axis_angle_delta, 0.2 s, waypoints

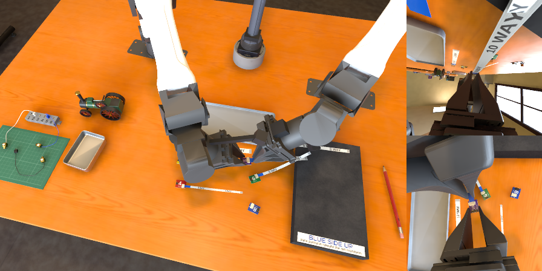R 386 65 51, -16 48 -86, 94 33 1, 19. L 370 101 49, 32 -70 -63, 92 38 5, 10. Camera 651 56 620, -46 -15 -87, -30 95 -1

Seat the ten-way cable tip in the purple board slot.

right position: 0.0 0.0 0.0; rotation: 0.98 0.18 0.10 0.1; gripper: 1.4
left position: 0.0 -0.1 0.0; rotation: -0.83 -0.16 0.54 0.2; gripper: 0.0
